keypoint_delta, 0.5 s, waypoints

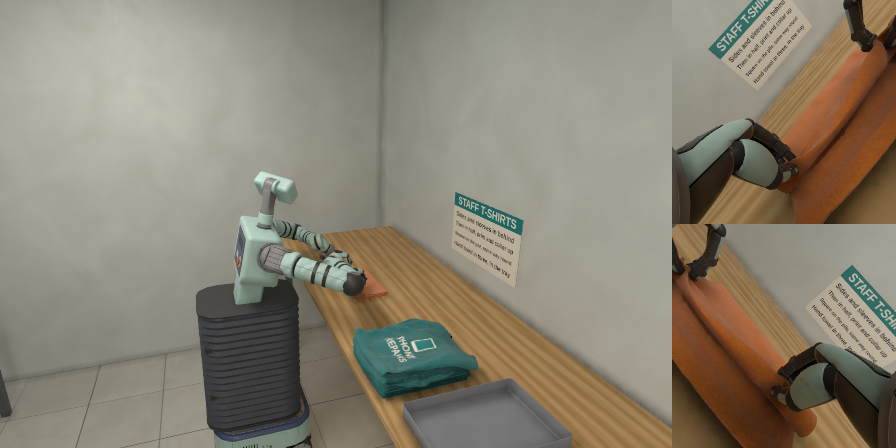R 98 917 1902, 23 96 13, 86 -26 44, 0, tips 14 36 103, 19 49 105, 4 47 104. L 41 917 2093, 26 96 3, -96 27 -12, 1, tips 13 -34 103, 18 -48 105, 3 -47 105. Base. Camera 960, 0 31 95, 100 1 0

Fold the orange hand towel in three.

R486502496478505489517494509t499484502i499508500m500510500 L485502495479505498518495503t499514502i500490500m500491500 B500500500
